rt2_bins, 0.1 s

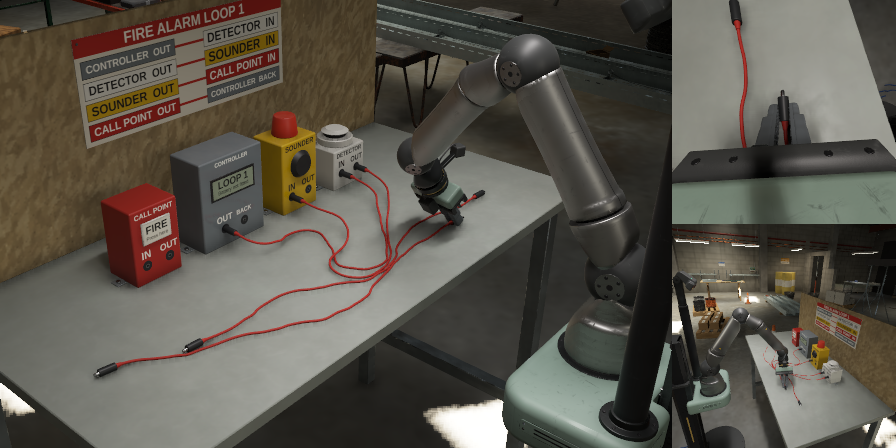R 481 -175 17, -9 -57 -82, -99 16 0, 12. Camera -378 1215 857, 58 -67 -47, -76 -66 0

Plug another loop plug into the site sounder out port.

0 129 128 136 128 128 132 254
